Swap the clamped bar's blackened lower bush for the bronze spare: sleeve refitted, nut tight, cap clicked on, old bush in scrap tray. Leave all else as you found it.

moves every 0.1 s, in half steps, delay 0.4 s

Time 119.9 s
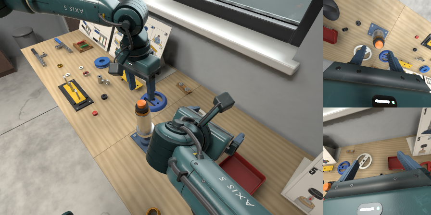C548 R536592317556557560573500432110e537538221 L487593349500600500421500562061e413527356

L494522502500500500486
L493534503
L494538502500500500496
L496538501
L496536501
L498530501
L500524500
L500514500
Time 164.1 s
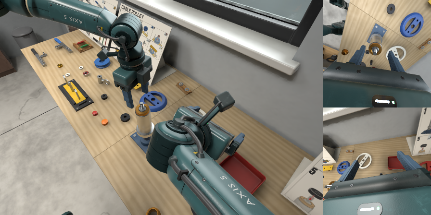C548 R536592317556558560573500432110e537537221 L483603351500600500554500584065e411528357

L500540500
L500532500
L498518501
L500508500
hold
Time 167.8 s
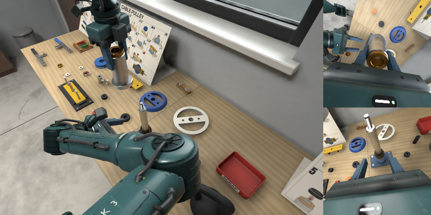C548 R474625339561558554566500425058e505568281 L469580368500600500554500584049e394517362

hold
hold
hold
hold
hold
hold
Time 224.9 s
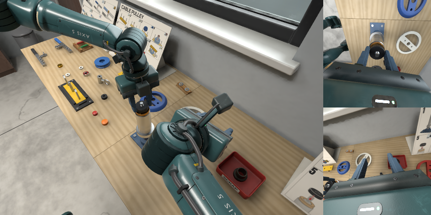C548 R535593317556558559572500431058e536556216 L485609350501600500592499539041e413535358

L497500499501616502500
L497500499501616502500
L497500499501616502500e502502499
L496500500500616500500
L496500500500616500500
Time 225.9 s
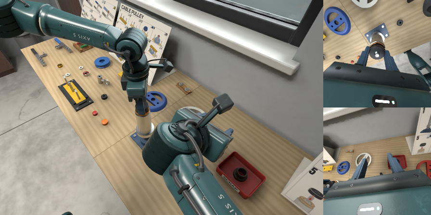C548 R535593317556558559572500431058e536556216 L485609350501600500489500401041e412539359

L496500501500616500500
L496500501500616500500
L496500501500616500500
L496500501500616500500
L498500501500616500500
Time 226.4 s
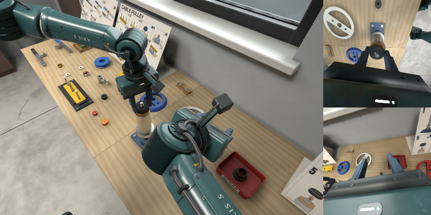C548 R535593317556558559572500431058e536556216 L485609349501600500408500460041e412541359

L498500501500616500500
L498500501500616500500
L498500501500608500510
L498500501500574500500
L500500500500534500500
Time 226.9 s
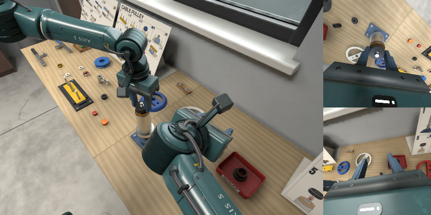C548 R535593317556558559572500431058e536556216 L485610349500600500419500559041e411543359

L500500500500510500500
hold
hold
hold
hold
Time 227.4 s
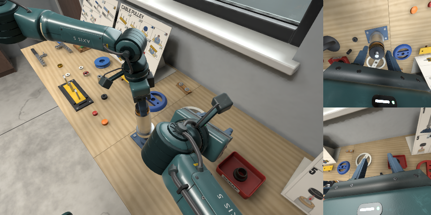C548 R535593317556558559572500431058e536556216 L485610350500600500472500596051e411544359

Re500502500 L501500502500456500500e504490499
L501500502500412500500
L502498499500390500500
L501498497500388500500
L500500500500388500500
L500500500500390500500
L500500500500390500500
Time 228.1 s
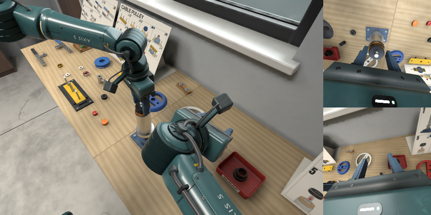C548 R535593317556558559572500431058e536556216 L485610350500600500437500578051e411542359

L500500500500390500500
L500500500500388500500
L500500500501388502500
L500500500501388502500e503486497
L500500500502390499500
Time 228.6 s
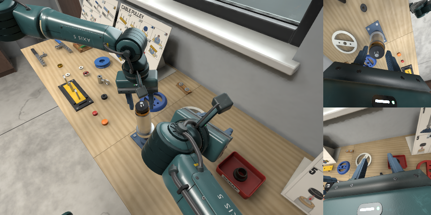C548 R535593317556558559572500431058e536556216 L485610350500600500401500489051e411542359

L500500500502390499500
L498500501500390500500
L500500500500390500500
L500500500500388500500
L500500500500388500500
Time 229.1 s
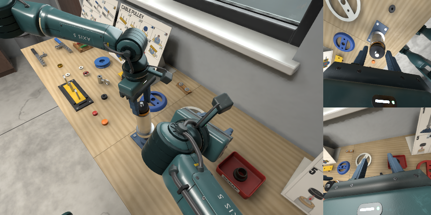C548 R535593317556558559572500431058e536556216 L485610350500600500456500410051e412540359

L500500500500390500500
L500500500500390500500
L500500500501390502500
L500500500501388502500
L500500500502388499500
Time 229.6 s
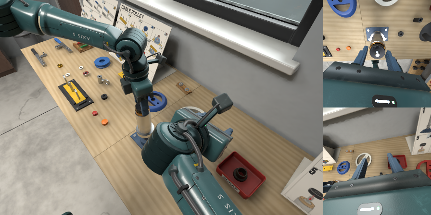C548 R535593317556558559572500431058e536556216 L485609350500600500543500410051e412539359

L500500500502390499500e503484497
L500500500500390500500
L500500500500388500500
L500500500500396500480
L500498500500430500500
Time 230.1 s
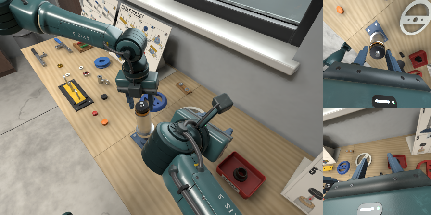C548 R535593317556558559572500431058e536556216 L485610350500600500600500498051e412537358

L500500500500468500500
hold
hold
hold
hold
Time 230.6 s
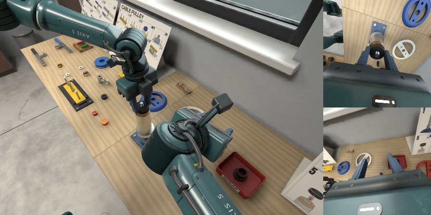C548 R535593317556558559572500431058e536556216 L485610350501600500571500571040e413534358

L499500498500544500500
L499500498500590500500
L499500498498612501500
L499500498499612503500
L497500499500612500500
L497500499498614501500
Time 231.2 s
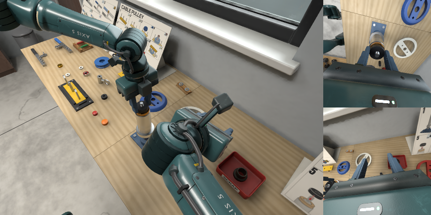C548 R535593317556558559572500431058e536556216 L485610350501600500577499564040e413534358

L497500499499614503500
L497500499500614500500
L497500499498614501500
L497500499499614503500
L496500500500614500500
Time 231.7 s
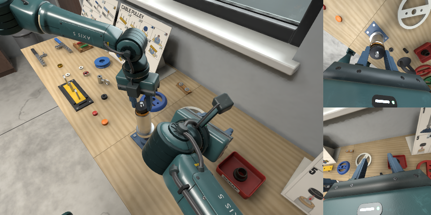C548 R535593317556558559572500431058e536556216 L485610350501600500595500470040e412537358

L496500500500614500500
L496500500501614502500
L496500500501612502500e500502500
L496500500501612502500
L496500501501614502500
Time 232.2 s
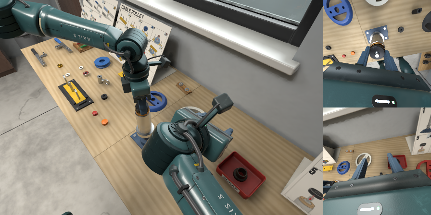C548 R535593317556558559572500431058e536556216 L485610350501600500515500401040e412540359

L496500501501614502500
L496500501501614502500
L496500501501612502500
L496500501500608500500
L496500501500580500500
